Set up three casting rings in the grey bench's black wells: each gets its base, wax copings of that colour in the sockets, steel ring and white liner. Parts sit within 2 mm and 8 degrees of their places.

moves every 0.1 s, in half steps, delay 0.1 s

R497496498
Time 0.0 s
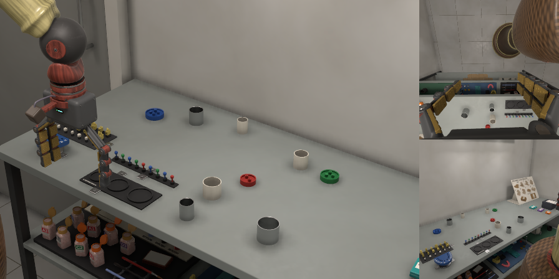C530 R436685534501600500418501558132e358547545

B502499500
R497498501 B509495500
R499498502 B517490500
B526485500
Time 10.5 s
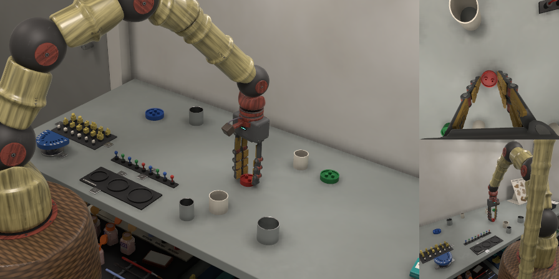C530 R527757648500600500432500574043e457620607

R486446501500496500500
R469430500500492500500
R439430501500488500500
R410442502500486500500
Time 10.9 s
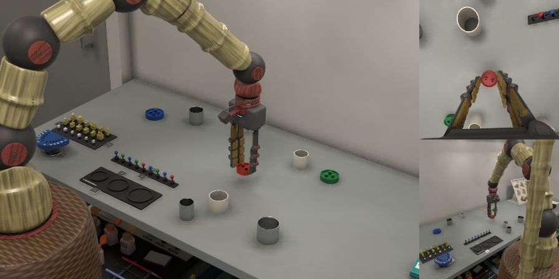C530 R521745648500600500428500570043e449611604

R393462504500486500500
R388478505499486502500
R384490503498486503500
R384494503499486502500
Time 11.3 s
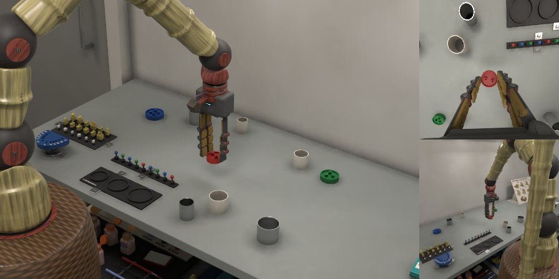C530 R501740649501600500422501563043e438603602

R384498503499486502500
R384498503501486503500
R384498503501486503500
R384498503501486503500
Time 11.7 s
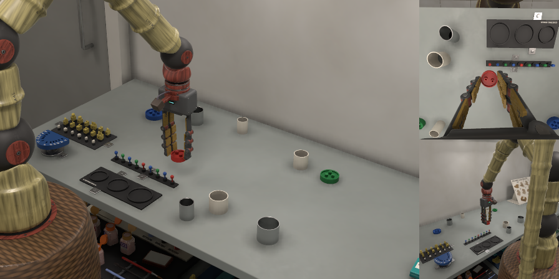C530 R474740650501600500416501554043e421596598

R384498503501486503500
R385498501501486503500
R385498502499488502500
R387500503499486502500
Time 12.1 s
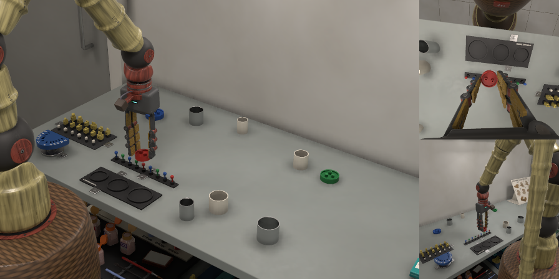C530 R450740651501600500411501545043e408592594

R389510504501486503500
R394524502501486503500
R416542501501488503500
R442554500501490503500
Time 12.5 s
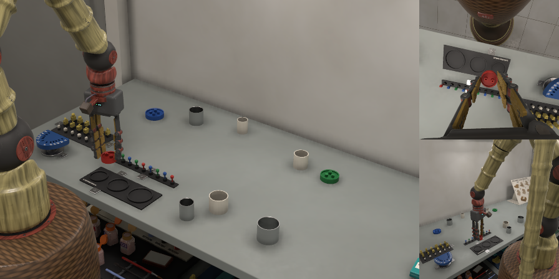C530 R430743652501600499407502537043e402592593

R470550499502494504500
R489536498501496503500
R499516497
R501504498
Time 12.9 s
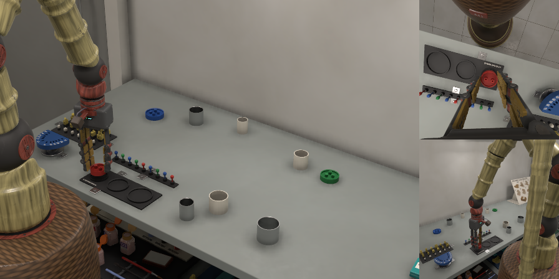C530 R424753652500600499406500533043e403595599

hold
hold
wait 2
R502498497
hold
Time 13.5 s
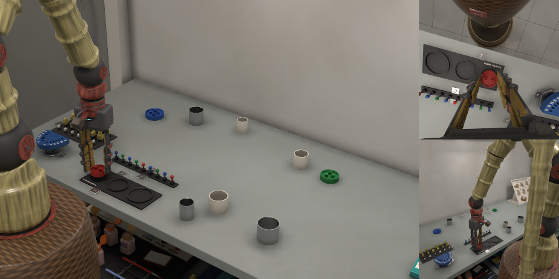C530 R424753652500600499406500533043e403596600

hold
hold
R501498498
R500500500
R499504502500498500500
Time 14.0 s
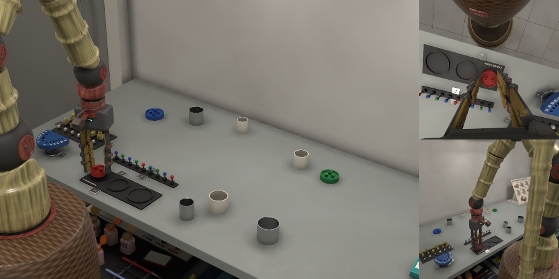C530 R424753652500600499406500533043e403596601

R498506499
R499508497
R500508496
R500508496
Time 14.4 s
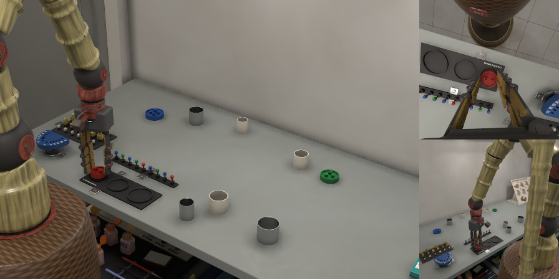C530 R424755653500600499405500532043e404597602

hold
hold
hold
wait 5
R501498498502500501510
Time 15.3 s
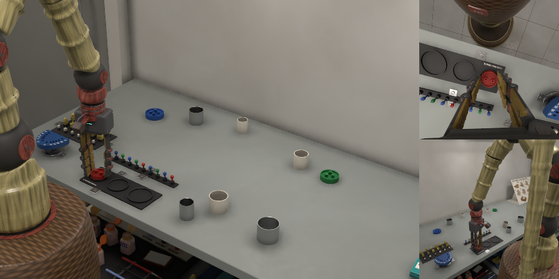C530 R424756652500600499405500532043e404597603

R501498498502500501508
hold
hold
hold
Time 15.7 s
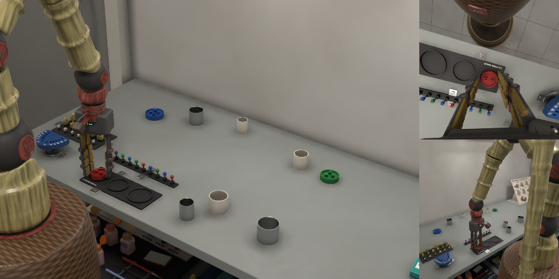C530 R424756652500600500405500532051e404597603

hold
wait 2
R499482497
R502466497500500500519
R513444498501504498500
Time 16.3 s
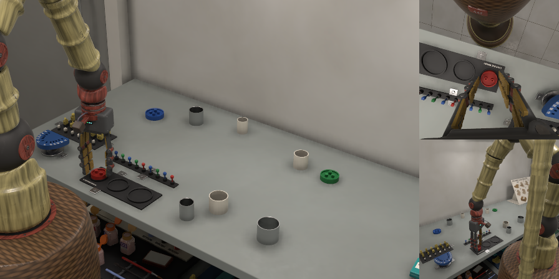C530 R424754652500600500405500532051e404597602

R529430499501508498500
R558430500500510500500
R587444498500510500500
R605462500500510500500
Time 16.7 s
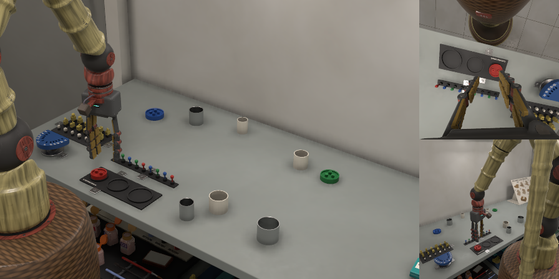C530 R435740652500600501408500538057e403591593

R610478498501510498500
R612488499501510498500
R613494497501512498500
R614498496501512498500
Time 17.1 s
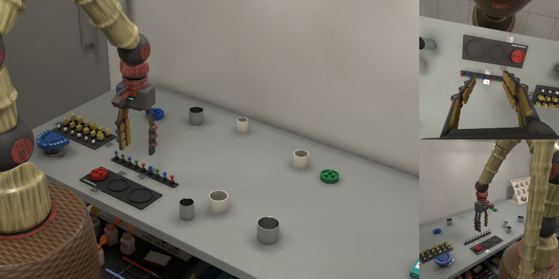C530 R455737652500600502410499544070e410592594

R614498496500510496500
R615498499500510496500
R615498499502512497500
R614500496501512498500
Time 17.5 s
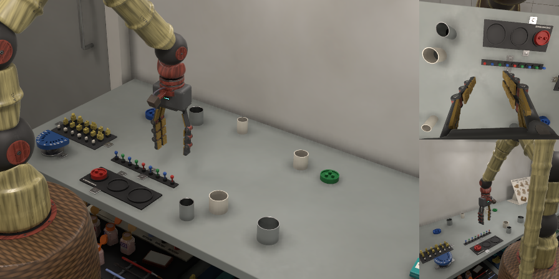C530 R482737652500600502415499552070e425597599

R613498497502510497500
R613498497500510496500
R613500497500510496500
R614500500501512498500
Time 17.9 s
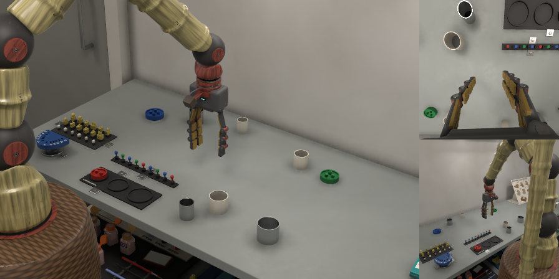C530 R506737652501600503419500558070e438603602

R612500499501512498500
R612498499502510497500
R610498498502510497500
R610496498500512496500
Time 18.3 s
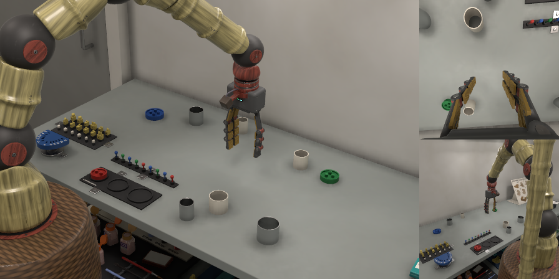C530 R530738652502600504424499564070e452611605

R610496498500512496500
R609498500502510497500
R609498500502510497500
R609500500502510497500
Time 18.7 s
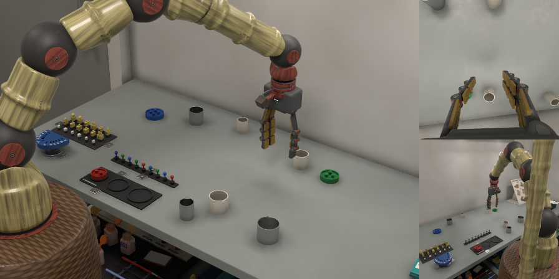C530 R554738652503600504429499570070e466623606

R609504500500512496500
R605518500500512496500
R598530500502510497500
R575548498502508497500
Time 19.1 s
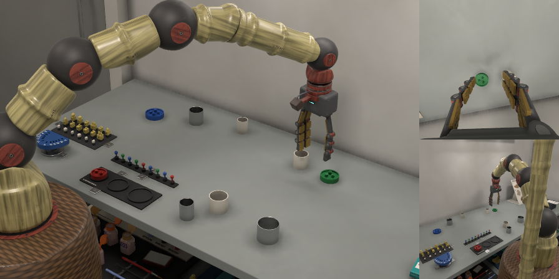C530 R577741651504600504435499576070e481642608

R551556500500508496500
R523548500500506496500
R504532500
R496514500
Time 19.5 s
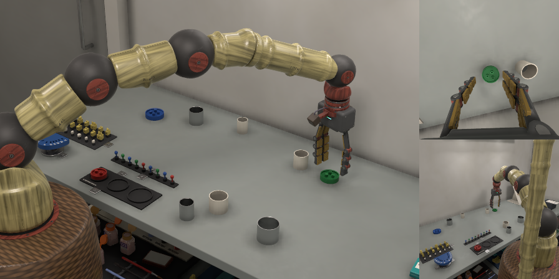C530 R584751651505600504438500578070e486653609

hold
hold
hold
hold
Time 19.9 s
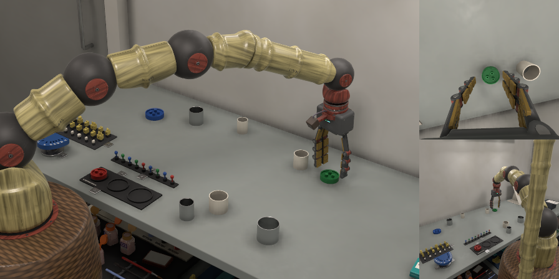C530 R584753651506600504438500578070e486654609

R494496499
R491496499
hold
hold
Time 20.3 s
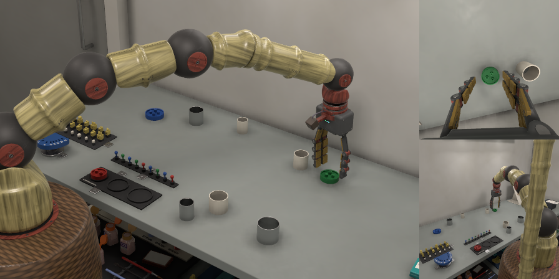C530 R583753652506600504438500578070e486653609

hold
R495504501
R493512503
R493516500
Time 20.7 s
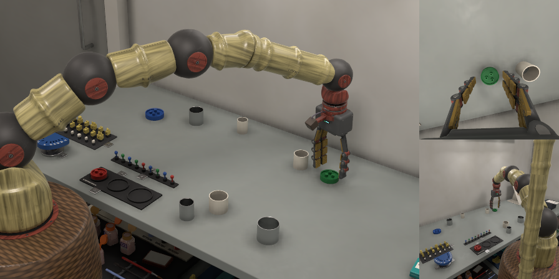C530 R583755652506600504438500578070e486654609

R496514500
hold
hold
R497494498
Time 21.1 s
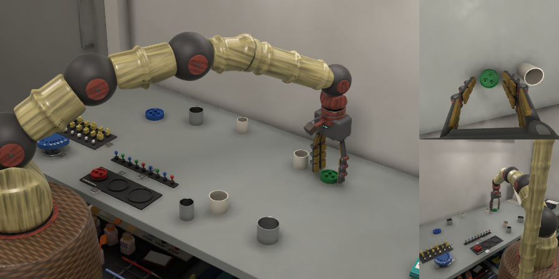C530 R583757652506600504438500578070e486655609

R496496500500500500476
hold
hold
R497496498
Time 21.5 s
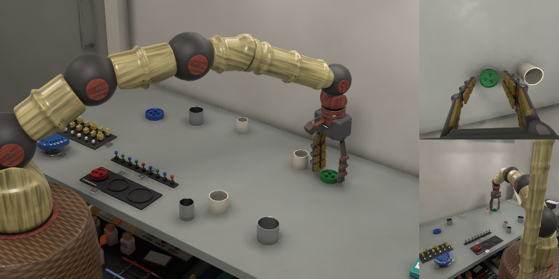C530 R583757652506600504438500578063e486655609

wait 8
R497494498
hold
hold
hold
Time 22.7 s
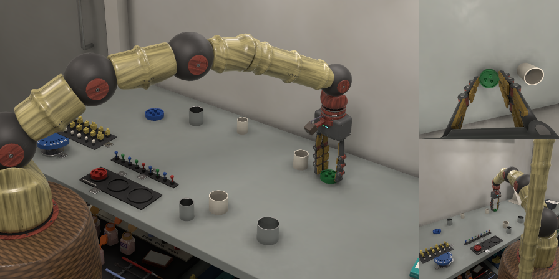C530 R583757652506600504438500578051e486655609

R496482500
R494468499
R487444499
R472432497
R445426495
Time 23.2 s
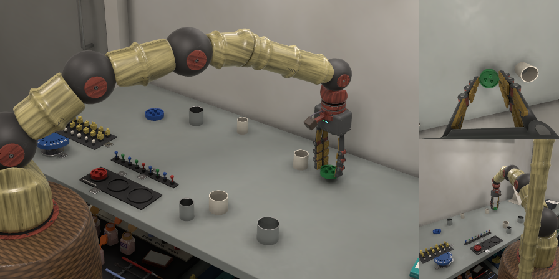C530 R582750652506600504438500578051e483647608

R416434492499498502500
R397452493
R390468493499498502500
R386484493499498502500
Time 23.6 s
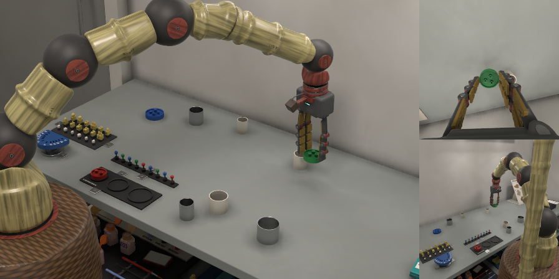C530 R564738651506600505437500578051e470626606

R387490491
R385494490501496503500
R387496491
R387496491499498502500
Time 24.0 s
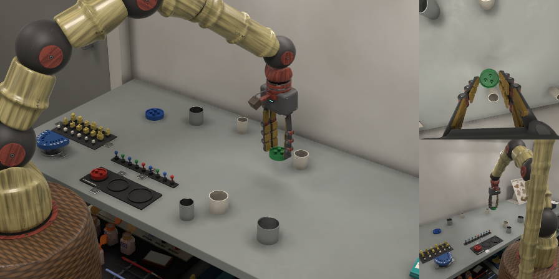C530 R541737649506600505436500576051e455612603

R386496493499498502500
R384496492
R385496490499498502500
R387496491499498502500
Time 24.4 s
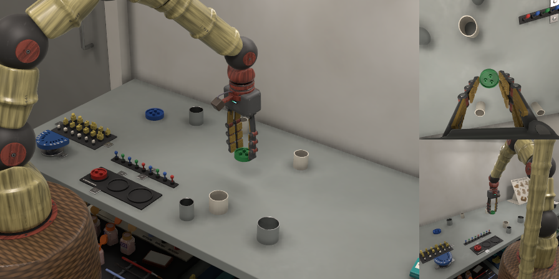C530 R520737648506600505435500576051e444605601

R388496492
R387498491501498503500
R387498491
R387496491499498502500
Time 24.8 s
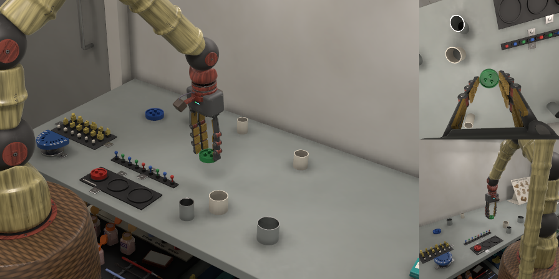C530 R494737646506600505434500575051e426596596

R387496491499496502500
R387496491
R390498490501498503500
R390500490501498503500
